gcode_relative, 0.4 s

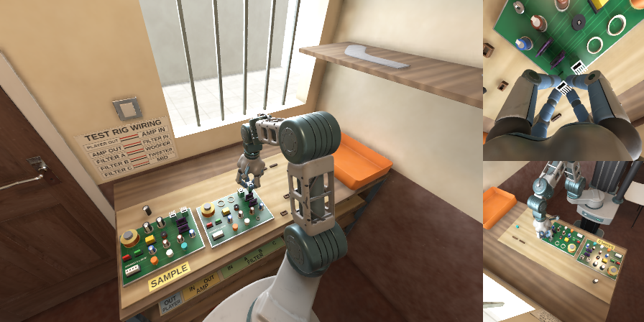R 513 -172 87, 2 1 -100, 100 0 2, 20, tips 0 -20 156, 19 0 157, 0 20 158, -17 0 158. Base. Camera 15 125 713, 67 -35 -65, -46 -89 0

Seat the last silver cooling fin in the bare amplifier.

G91 G1 X0.2 Y0.3 Z-17.6 A0.0 B0.0 C0.0 S5.5
M100 (index) -0.3 0.0 -0.9
